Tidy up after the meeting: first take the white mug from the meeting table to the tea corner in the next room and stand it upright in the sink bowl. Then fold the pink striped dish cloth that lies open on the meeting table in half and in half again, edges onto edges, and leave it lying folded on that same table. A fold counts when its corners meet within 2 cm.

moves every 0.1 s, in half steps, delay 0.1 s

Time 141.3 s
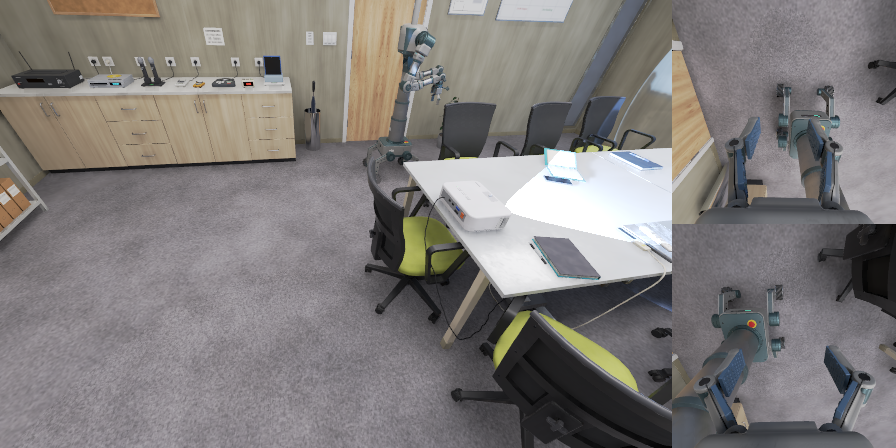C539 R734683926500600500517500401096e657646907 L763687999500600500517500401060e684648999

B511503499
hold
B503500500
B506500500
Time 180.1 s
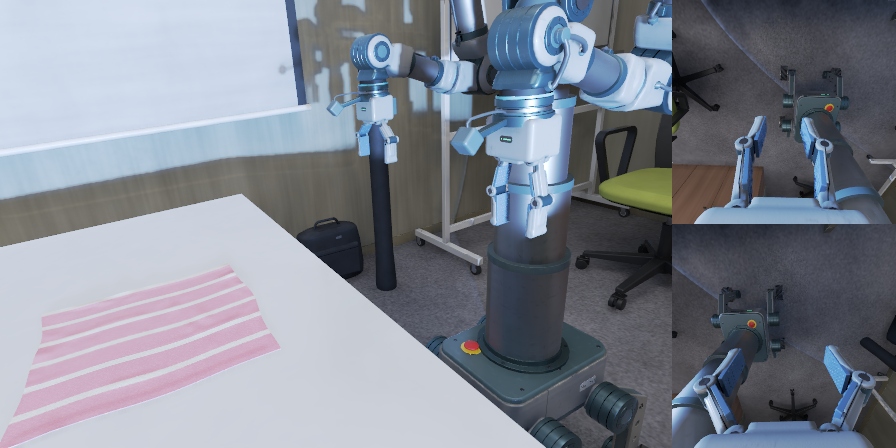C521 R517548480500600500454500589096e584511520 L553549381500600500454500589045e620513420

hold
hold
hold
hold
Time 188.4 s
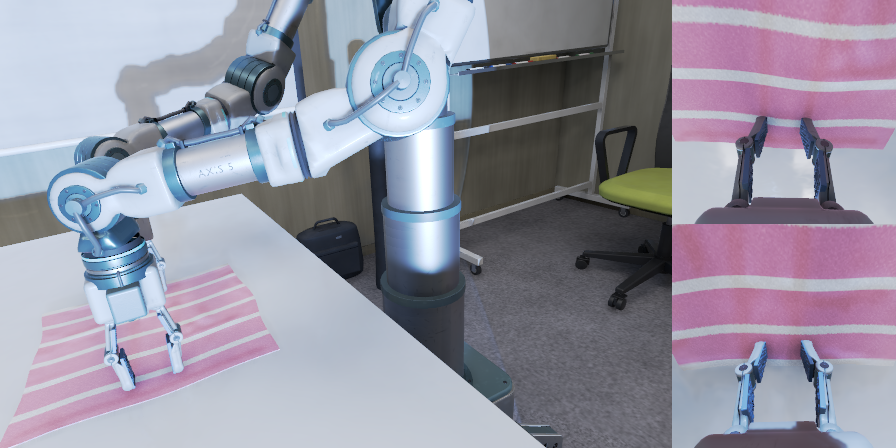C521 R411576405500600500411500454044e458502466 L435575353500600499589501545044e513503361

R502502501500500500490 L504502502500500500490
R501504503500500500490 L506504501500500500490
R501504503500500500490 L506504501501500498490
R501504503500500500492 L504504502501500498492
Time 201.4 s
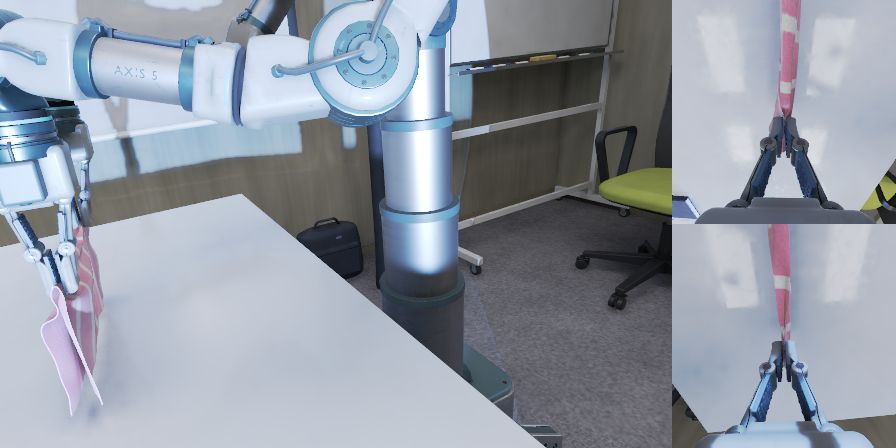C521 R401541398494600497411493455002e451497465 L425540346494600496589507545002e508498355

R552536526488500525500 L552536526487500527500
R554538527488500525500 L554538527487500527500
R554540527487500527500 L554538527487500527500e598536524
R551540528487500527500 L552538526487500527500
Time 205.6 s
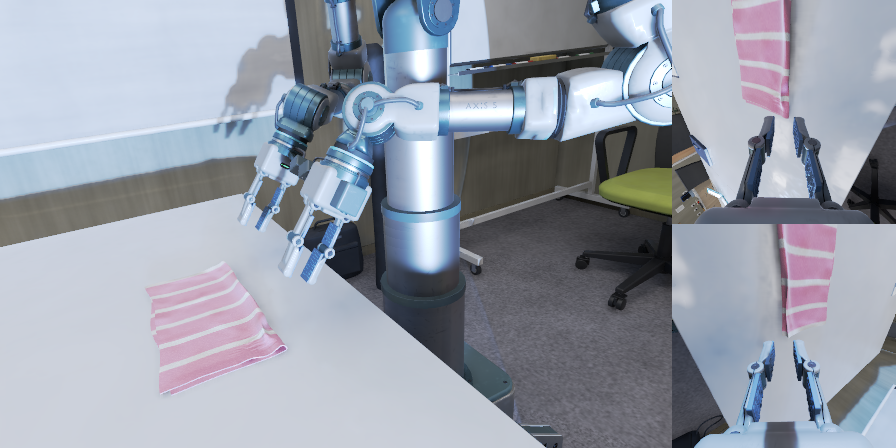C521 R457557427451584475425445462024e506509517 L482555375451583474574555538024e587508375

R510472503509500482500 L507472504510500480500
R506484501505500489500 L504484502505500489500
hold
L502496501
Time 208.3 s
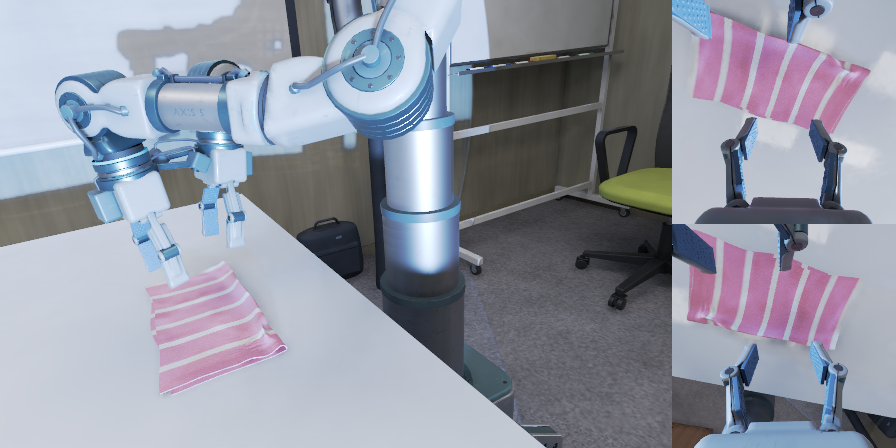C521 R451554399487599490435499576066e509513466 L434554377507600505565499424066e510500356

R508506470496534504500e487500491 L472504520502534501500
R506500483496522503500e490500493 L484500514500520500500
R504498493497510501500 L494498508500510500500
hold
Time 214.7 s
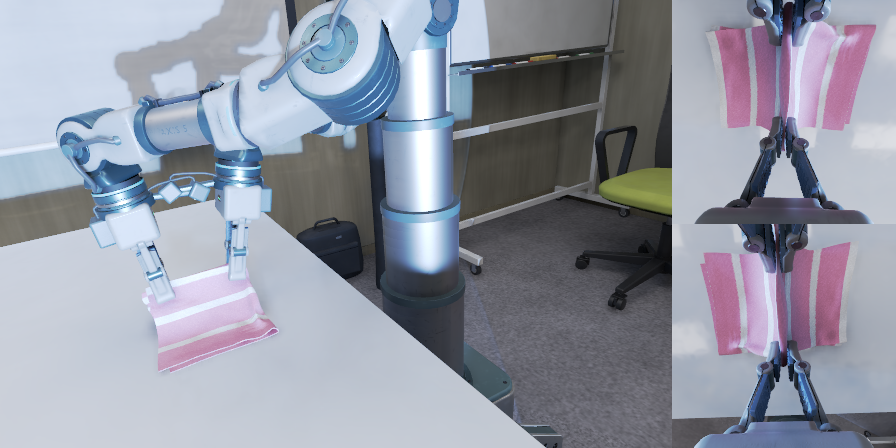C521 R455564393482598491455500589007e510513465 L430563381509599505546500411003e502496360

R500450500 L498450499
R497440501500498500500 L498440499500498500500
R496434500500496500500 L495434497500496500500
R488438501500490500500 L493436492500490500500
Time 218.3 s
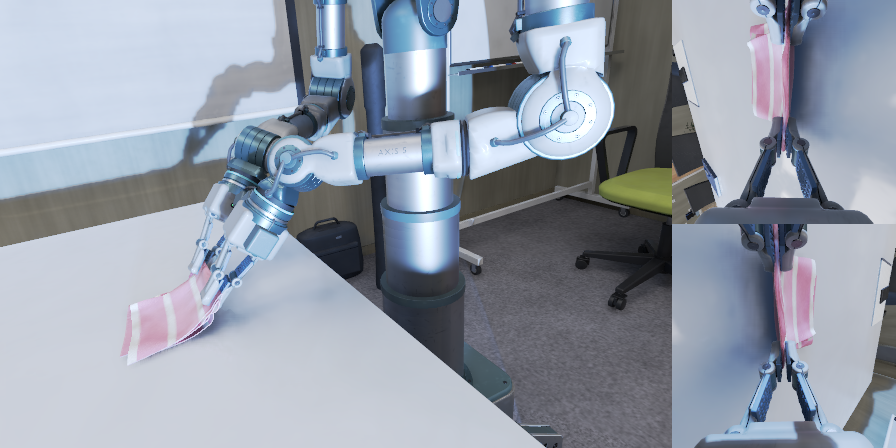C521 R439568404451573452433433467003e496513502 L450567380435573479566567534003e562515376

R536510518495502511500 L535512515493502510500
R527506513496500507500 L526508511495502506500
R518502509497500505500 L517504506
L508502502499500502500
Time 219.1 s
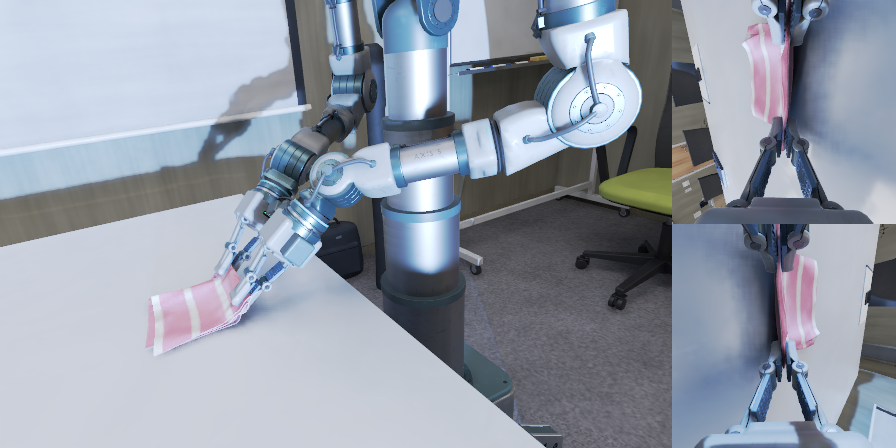C521 R447572408445566449440426470003e508512506 L457571384429566476559574531003e571513381

R504496502500502500515 L504498500498500499515
R506494501 L506496501
R508494502499500502507 L507494504500500500511
R513490504 L513492506
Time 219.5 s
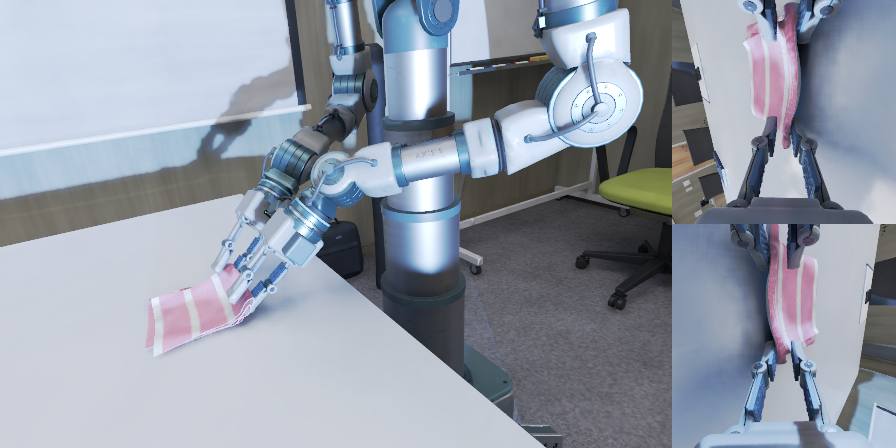C521 R447571408445566449440426470021e508512506 L458570384429567476560574530021e572513381

R521486508 L518486509
R531480513 L529480514
R539474520 L538474517
R542470523501500498500 L543470517
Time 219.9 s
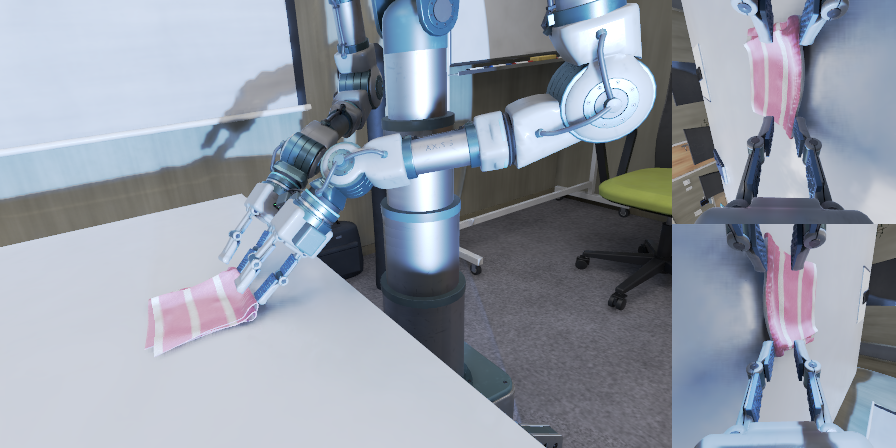C521 R452568410444565449440426470026e512511508 L463568386430567476560574531026e576512382

R537468525503500495507 L543468512502500496507
R522462533507500486500 L539464497507500486500
R507458539512500475514 L535458479512500475514
R498454544515500470500 L533454470515500470500
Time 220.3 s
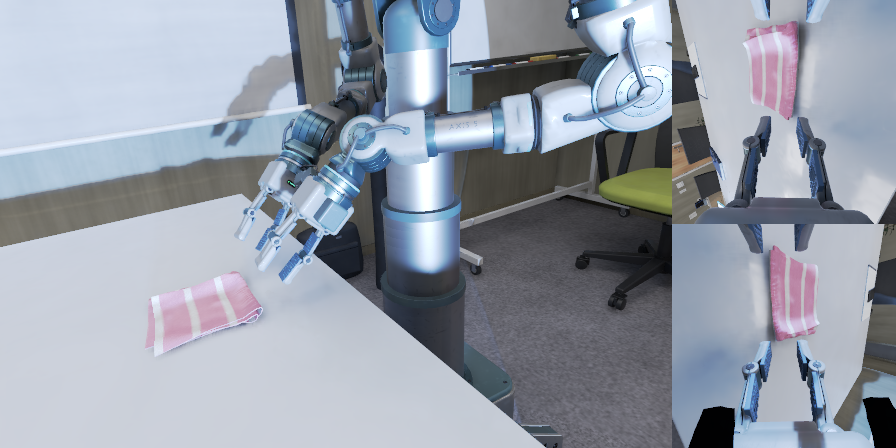C521 R458561417449571452435432468035e514508516 L472560387434572478565569533035e584510381

R495452547517500466507 L535452466517500466507
R497450547517500466500 L535452466517500466500
R497452546516500468503e453494514 L535452466516500468503
R496460538513500473500e463496506 L529460474513500473500
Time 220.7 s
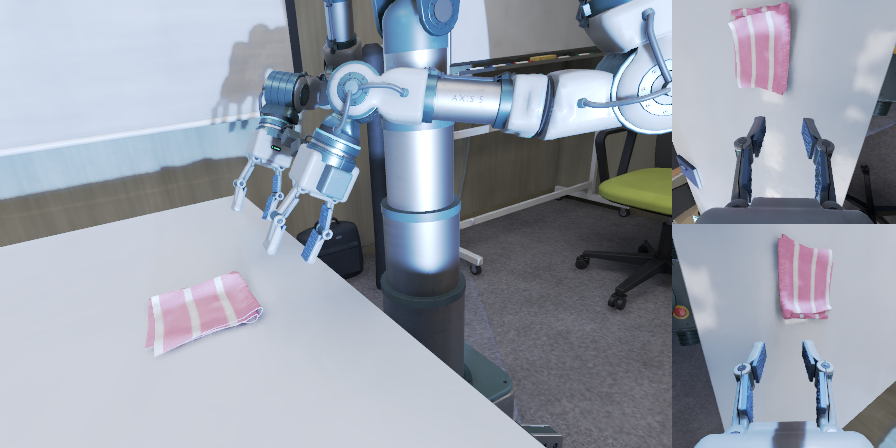C521 R458551427468586461421453461049e503506523 L479551380453588488579547540049e583509371

R497470528510500480500 L521470481509500478500
R499484515505498489500 L510484489
R500494504 L503494495502500496500
R500498500503500499500
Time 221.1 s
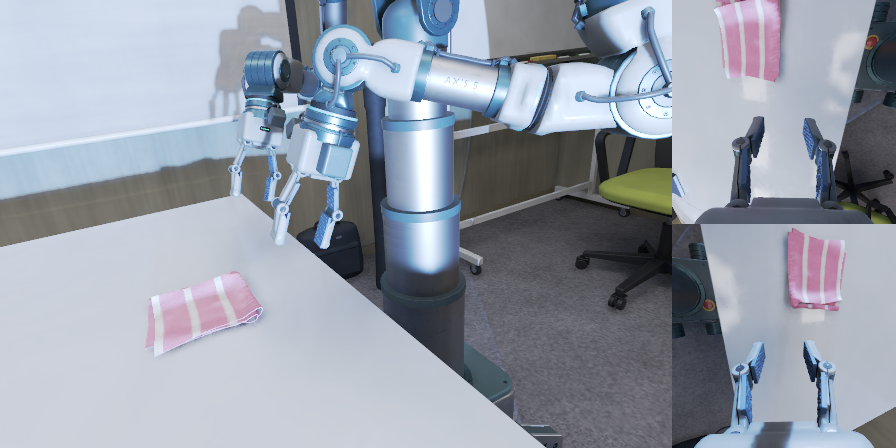C521 R457547432479592466416465458050e497505525 L483546377464593493584535542050e580510367

hold
hold
hold
L502496501
hold
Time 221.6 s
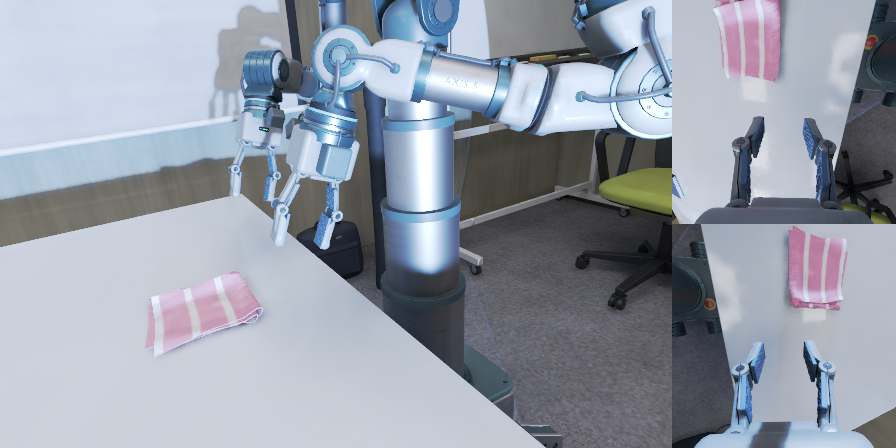C521 R457547432480592467416466458050e497505524 L483546377465593494584535542050e579510367

R501496498
hold
hold
hold
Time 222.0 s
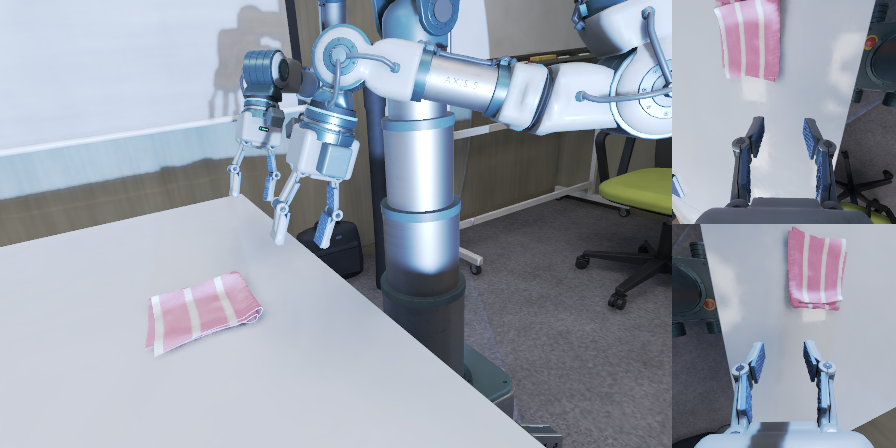C521 R457546432480592467416466458050e497505524 L483546377465593494584535542050e579510367

R496500496501508498500
R490502488500518496495
R479504479503530490500
R470506471504542487492
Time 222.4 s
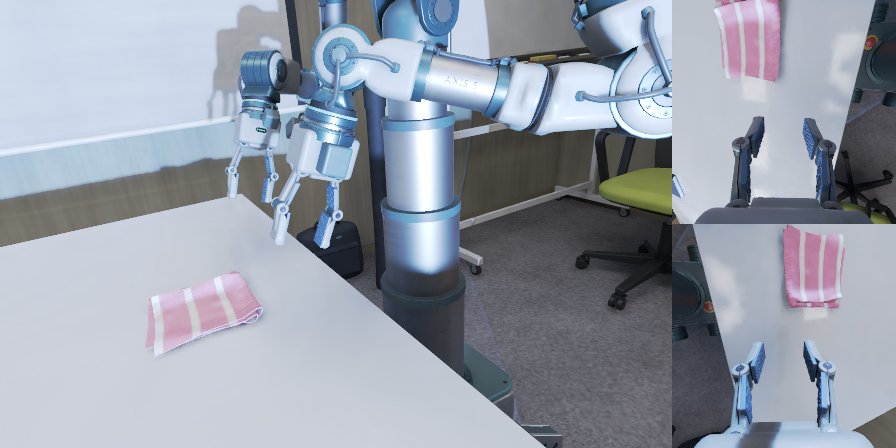C521 R456547431479592468414467461050e497507521 L483546377465593494584535542050e579510367

R462506463505552485500
R461508463506556483496
R459508462506556483500
R461508461506556483496
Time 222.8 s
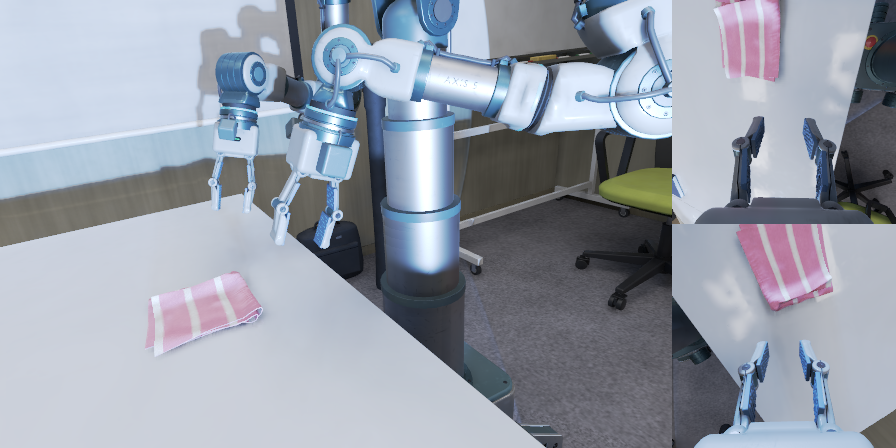C521 R448549423481596479402479496038e498513502 L483546377465593494584535542050e579510367

R461508461508556484500e493508394
R461508463508556484497
R461506463506558483500 L502498501
R459506462505558485496
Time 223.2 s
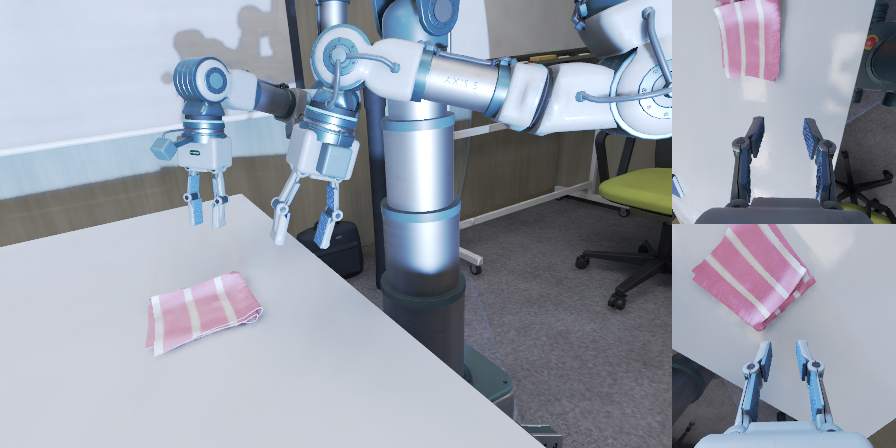C521 R439552415488599491407491535030e495515480 L483546377465593494584535542050e579510367

R461510463505554485500
R462514463504552487500
R466522465503548490500
R471530468500542496500
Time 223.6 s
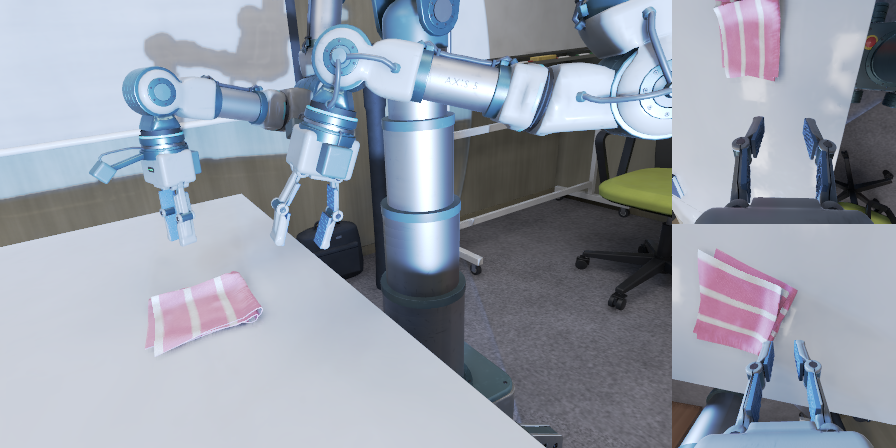C521 R432554407497600499425499566026e489512461 L483546377465593494584535542050e580510367

R476534472498536499500e475484470
R477534475499530502500e469488487
R481528484499522502500
R490518493499512502500
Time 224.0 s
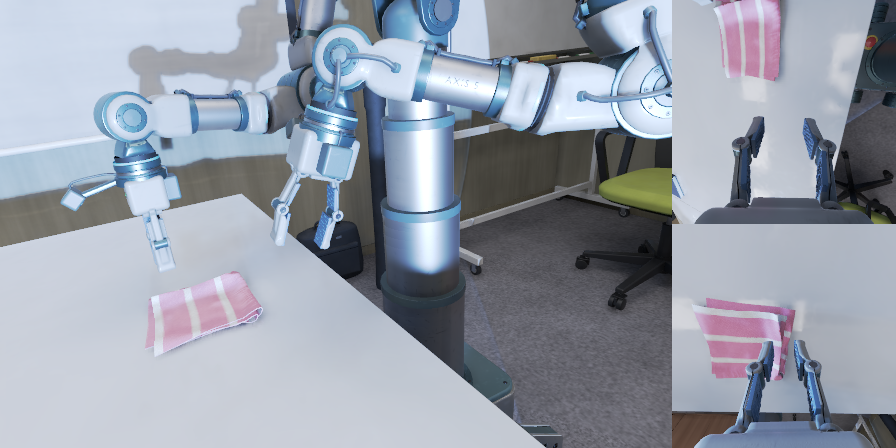C521 R425562399501600500450500587026e483508453 L483546377465593494584535542050e580510367

R496506498
R500500500499502502500
hold
hold
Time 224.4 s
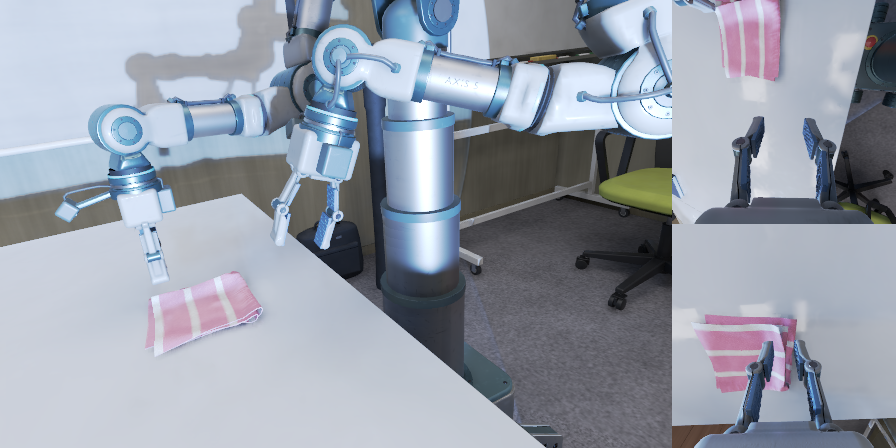C521 R424565398500600500455500589026e482507452 L483546377465593494584535542050e580510367

hold
hold
R500496504
R499496506
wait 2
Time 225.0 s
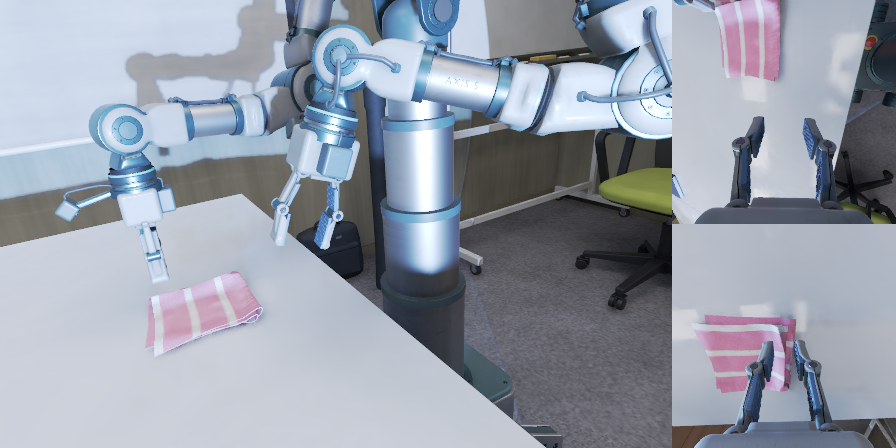C521 R424565398500600500456500590026e482507452 L483546377465593494584535542050e580510367

hold
R502510501
R503522499
R503528499
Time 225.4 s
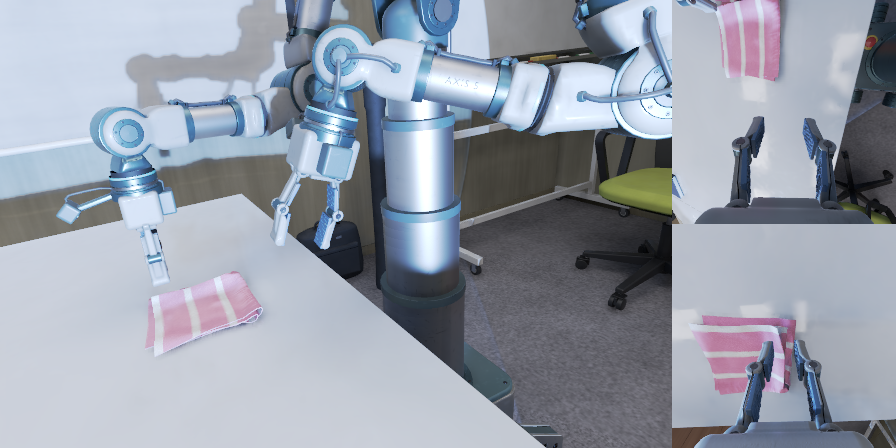C521 R424567398500600500456500590026e482507452 L483546377465593494584535542050e580510367

R503530499498500499496
R500526500
R499516502
hold
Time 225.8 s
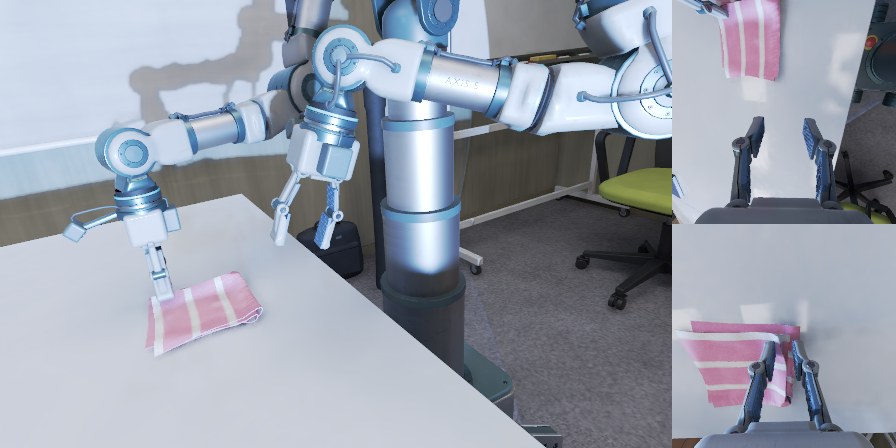C521 R424573397501600500456500590022e481507452 L483546377465593494584535542050e580510367

hold
R502498501500500500492
hold
hold
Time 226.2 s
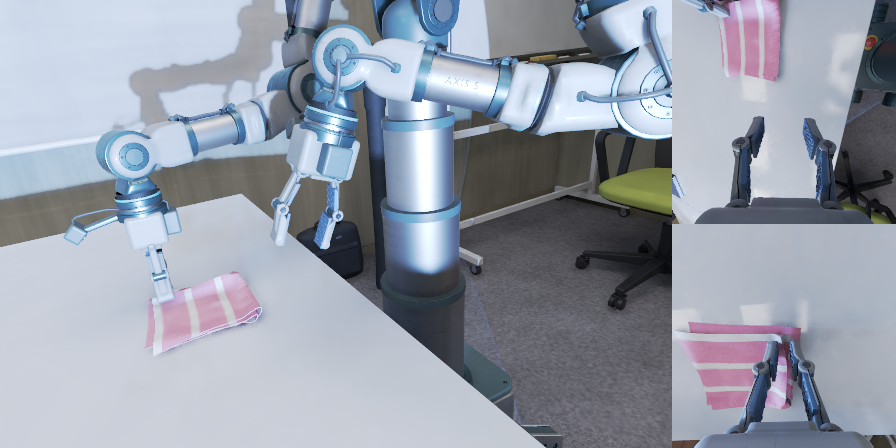C521 R424574397501600500456500590014e481507452 L483546377465593494584535542050e580510367

R501496503
R501496503499498502494
hold
R500498504500500500500
hold
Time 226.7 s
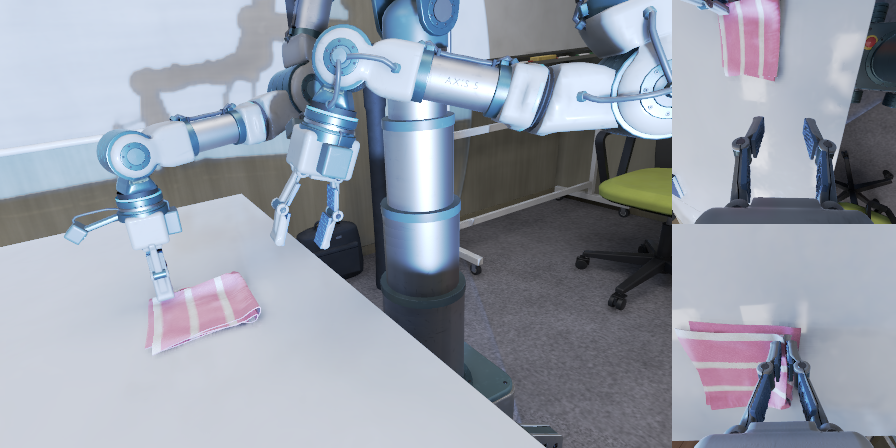C521 R424573397500600500455500589007e481507452 L483546377465593494584535542050e580510367

hold
R500496500500500500497
hold
R501498503500500500505
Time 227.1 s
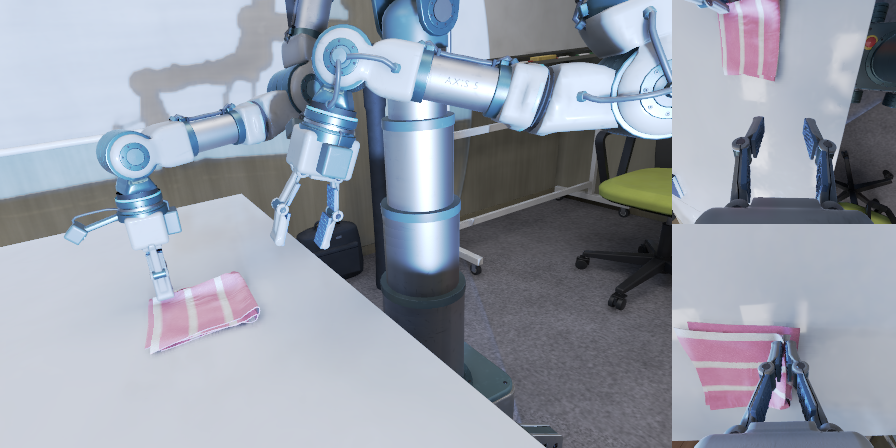C521 R424573398500600500455500589002e481507452 L483546377465593494584535542050e580510367

R501498503500500500495
hold
hold
hold
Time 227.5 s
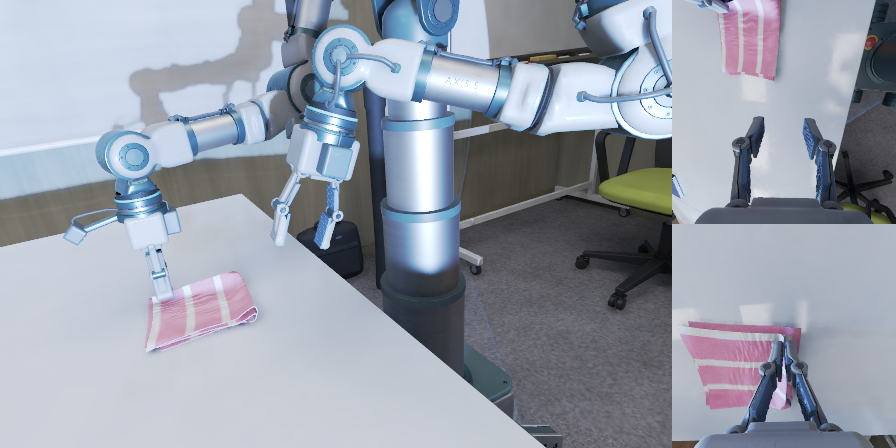C521 R424574397500600500455500589002e481507452 L483546377465593494584535542050e580510367

hold
R500496504498502499500
hold
R498496508500506500500
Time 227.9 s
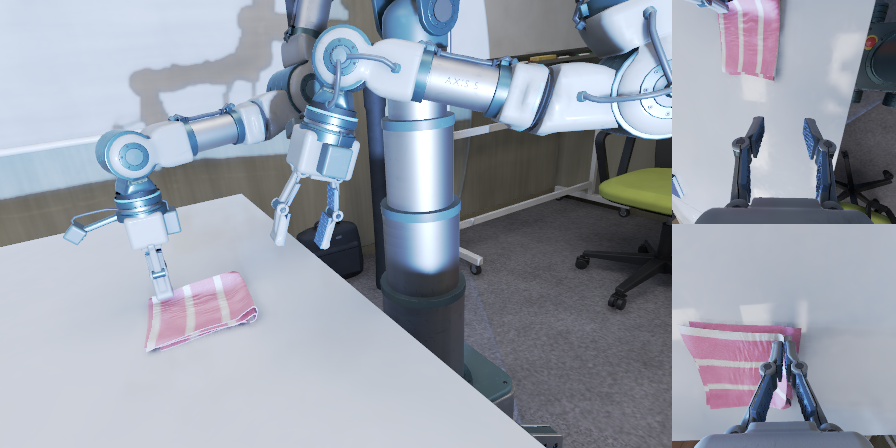C521 R424573398501600500456500590002e481507452 L483546377465593494584535542050e580510367

R497496510499508502500
R497496510499506502500
R498498508500504500500
hold
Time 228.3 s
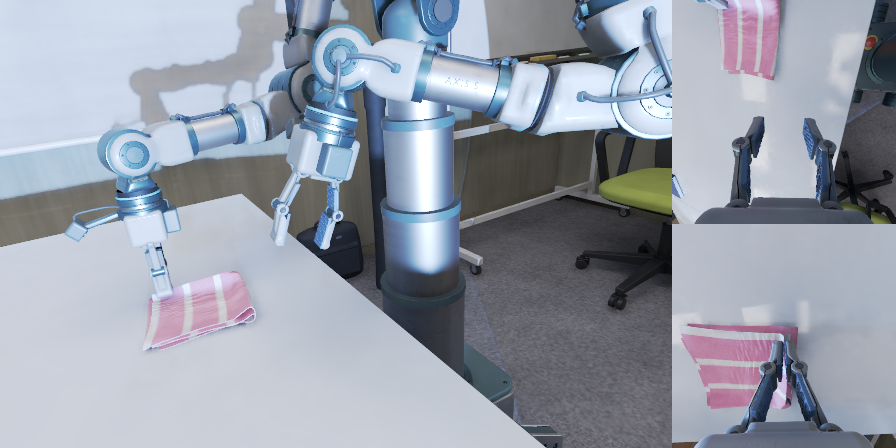C521 R423573399500600499459501591002e481507453 L483546377465593494584535542050e580510367

R501496503500502500500
hold
hold
R501498503500500500510
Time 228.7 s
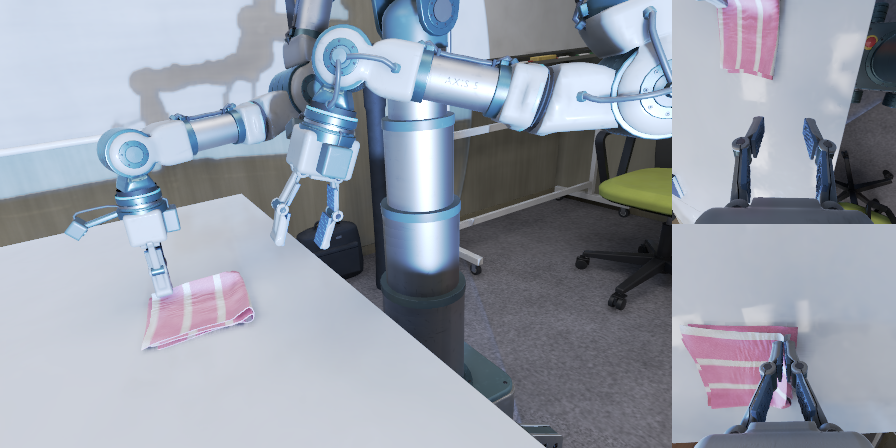C521 R423573399500600499461501592002e481507453 L483546377465593494584535542050e580510367

R502498501500498500507
hold
R500496500500498500504
R500496500500496500500
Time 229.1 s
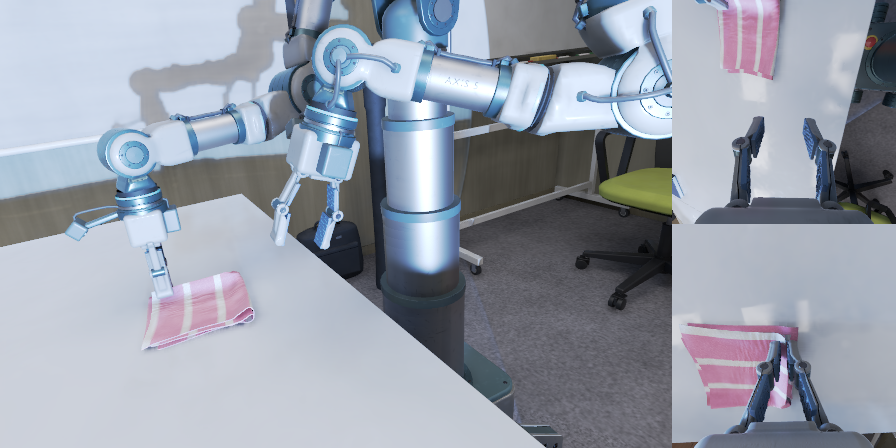C521 R423573399500600500460500592008e481507453 L483546377465593494584535542050e580510367

R503496499500496500509
hold
R503494499500498500503
R502490501
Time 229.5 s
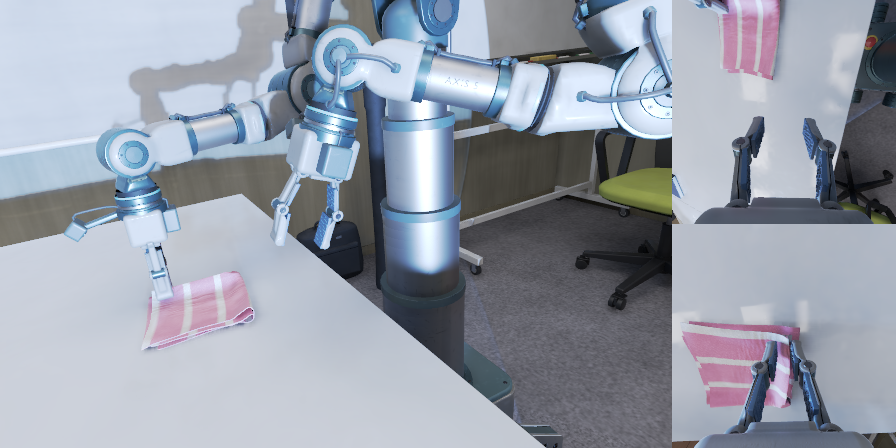C521 R423573399500600500458500591017e481507453 L483546377465593494584535542050e580510367

R502482501500498500500
R503472504500496500500
R504466506
R503468508
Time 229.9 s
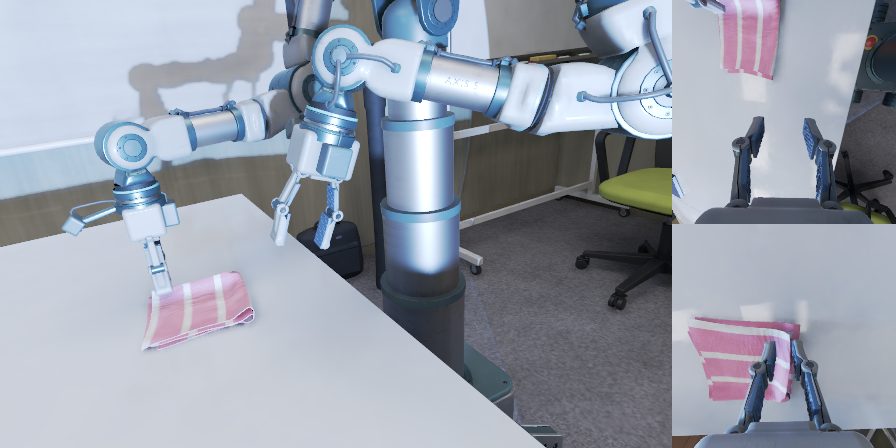C521 R423570399500600500456500590020e482507453 L483546377465593494584535542050e580510367

R502474505500498500500
R501484503
hold
R501496503
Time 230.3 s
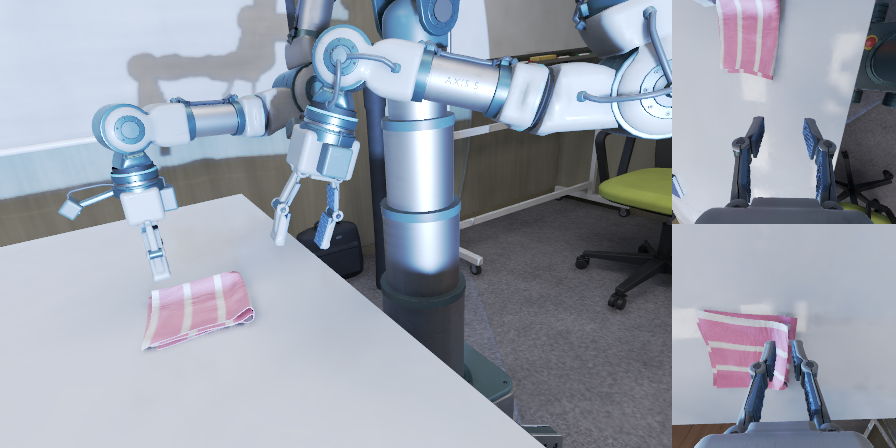C521 R424565399500600500455500589021e483508454 L483546377465593494584535542050e580510367

hold
R502496505500500500503 L499498502501500498497
R503490517500496500500 L491504500501500494500
R503482530500492500505 L479508501502500487494
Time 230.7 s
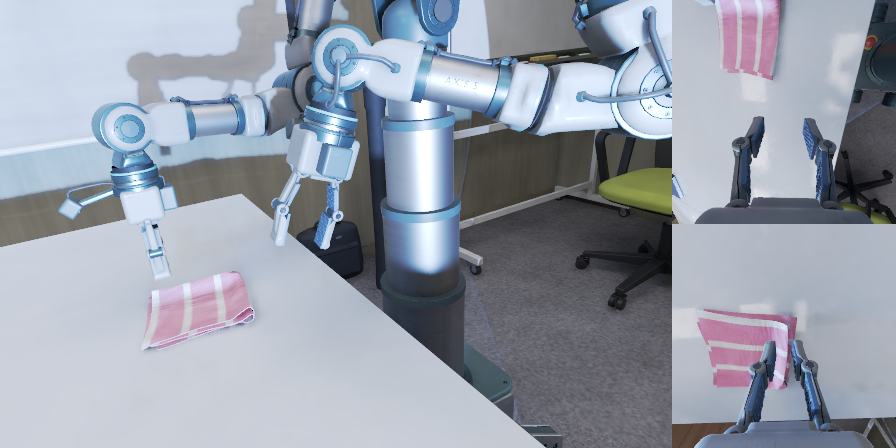C521 R424564399500600500455500589021e483508454 L483546377465593494584534542050e579510367

R505468554500484500500 L463516502504498478500
R506458574500478500500 L451522500504498469494
R506452586500474500503 L444526501505500467500e383516515
R508452587500474500507 L441526502505500467497
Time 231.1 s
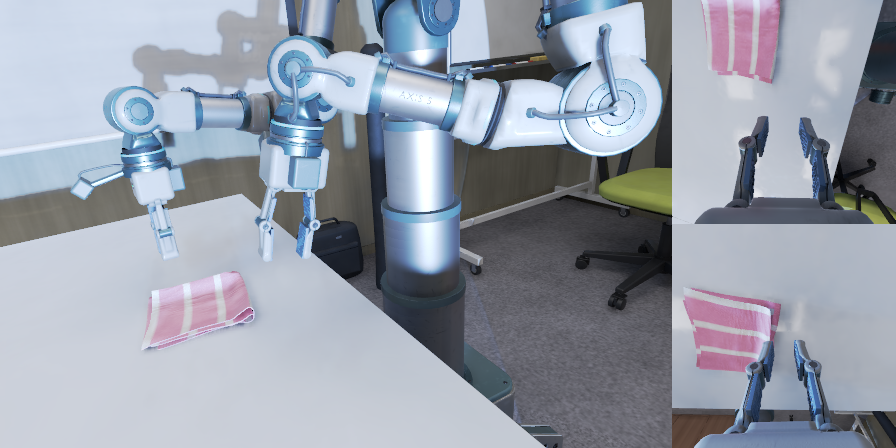C521 R425558410500600500446500584026e485511462 L476550376480598496588520544035e564514368

R516458589500474500500 L437534509504498473500
R526468587501474498505 L431540517504498484500
R531476585503476499500 L429548525501500494500
R534480580503478499500 L430552528
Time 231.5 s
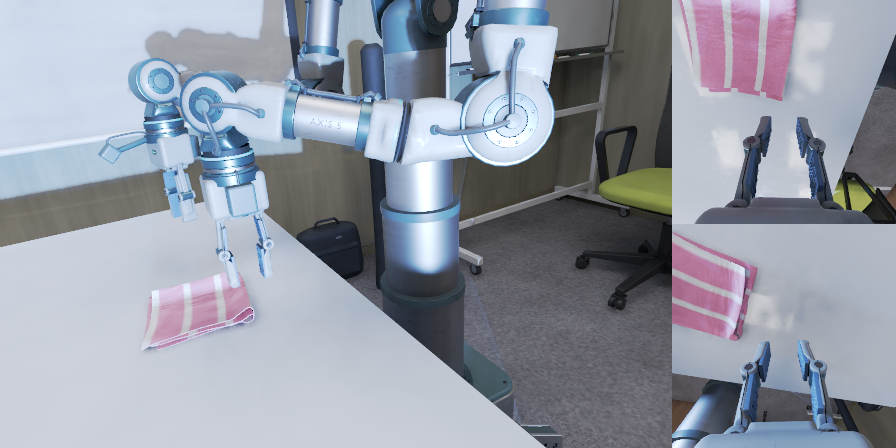C521 R428550428500600499431500572039e488514477 L461558378500600500589500545032e541514372

R529486559501484498500 L448552523
R519490538501490498500 L468544515501500503497
R511494519 L487532504
R504496504502498501500 L498522499
